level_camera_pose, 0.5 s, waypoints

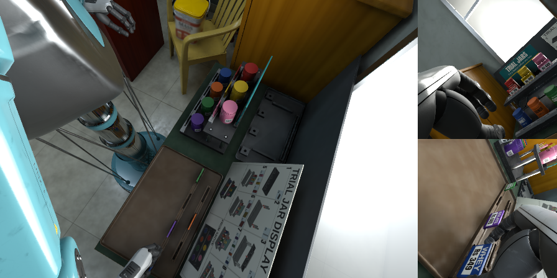R -120 683 -147, 30 94 -15, 45 0 89, 33, tips 15 13 124, 15 78 125, 6 43 70. L -250 499 592, 65 75 -15, -73 67 17, 22, tips 15 -28 125, 21 -65 125, 4 -65 126. Base. Camera 1578, 7 93 36, 100 -7 0
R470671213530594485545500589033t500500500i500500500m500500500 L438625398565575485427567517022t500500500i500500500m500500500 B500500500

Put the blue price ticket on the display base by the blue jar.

R470663228530594485545500589018t500506499i501495500m500500496 Li500501500
